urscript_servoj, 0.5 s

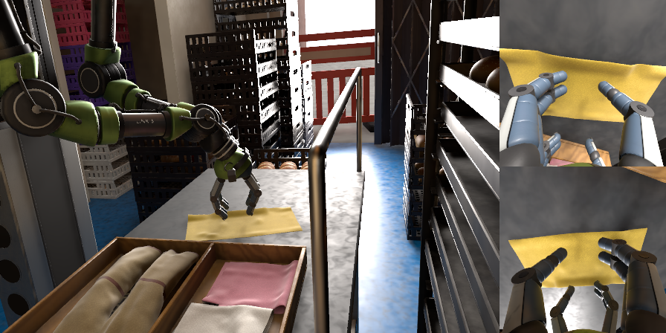R joints -51 2 79 -24 -48 -140, 387 102 71, -1 -1 -100, -93 -37 1, 46, tips 0 -32 146, 12 31 146, -12 31 146. L joints -9 -23 98 -28 -44 -133, 350 212 48, -2 -1 -100, 92 38 -2, 46, tips 0 32 146, 12 -31 146, -12 -31 147. Torso joints 836. Base. Camera 719 -800 470, -29 91 -29, 96 28 -8
servoj([-0.8858, 0.0348, 1.3850, -0.4248, -0.8457, -2.4456]) # right
rq_move(162) # right
set_thumb([0.000, -0.032, 0.146]) # right
set_index([0.012, 0.031, 0.146]) # right
set_middle([-0.012, 0.031, 0.146]) # right
servoj([-0.1629, -0.3998, 1.7098, -0.4942, -0.7698, -2.3221]) # left
rq_move(162) # left
set_thumb([0.000, 0.032, 0.146]) # left
set_index([0.012, -0.031, 0.146]) # left
set_middle([-0.012, -0.031, 0.147]) # left
set_torso([0.836])
set_base([0.000, 0.000, 0.0000])

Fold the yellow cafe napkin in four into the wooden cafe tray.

servoj([-0.9108, 0.1257, 1.1371, -0.4998, -0.7093, -2.3377]) # right
servoj([-0.1379, -0.3792, 1.6248, -0.5145, -0.7042, -2.3048]) # left
set_index([0.012, -0.031, 0.147]) # left
set_base([0.000, 0.000, -0.0001])
